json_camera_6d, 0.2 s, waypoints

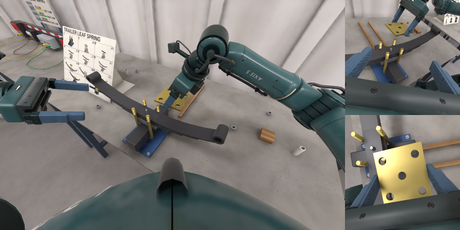R 5 -61 455, -40 44 81, 49 -65 59, 86. L -231 -38 336, 89 0 45, 33 67 -66, 110. Base. Head 0 48. Camera 482, 0 -67 -74
{"right": {"position": [0.005, -0.061, 0.455], "rotation": [-0.779, -0.626, -0.044, 0.486, -0.646, 0.588], "gripper": 0.086}, "left": {"position": [-0.231, -0.038, 0.336], "rotation": [0.304, -0.738, -0.602, 0.335, 0.674, -0.658], "gripper": 0.110}, "base": [0.000, 0.000, 0.000], "head": [-0.001, 0.839]}

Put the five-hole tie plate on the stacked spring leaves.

{"right": {"position": [-0.030, -0.052, 0.437], "rotation": [-0.764, -0.644, -0.027, 0.518, -0.638, 0.569], "gripper": 0.076}, "left": {"position": [-0.231, -0.038, 0.336], "rotation": [0.304, -0.738, -0.602, 0.334, 0.675, -0.658], "gripper": 0.110}, "base": [0.000, 0.000, -0.001], "head": [-0.002, 0.836]}
